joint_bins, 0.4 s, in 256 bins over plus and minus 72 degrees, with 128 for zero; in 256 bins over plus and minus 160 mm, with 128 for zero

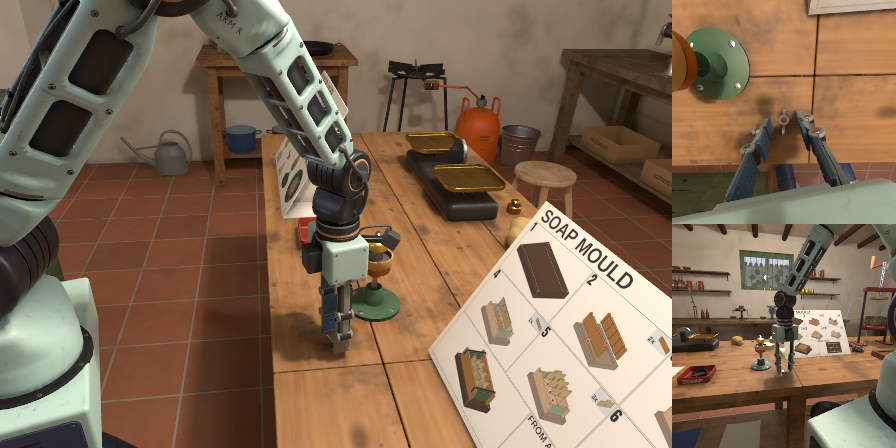R joints 21 31 30 119 -26 36 -152, 447 32 33, 0 -1 -100, -1 -100 1, 42. Torso joints 329. Camera 180 -560 577, 36 80 -47, 92 -39 3

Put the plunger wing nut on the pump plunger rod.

127 130 127 128 127 127 130 3 128
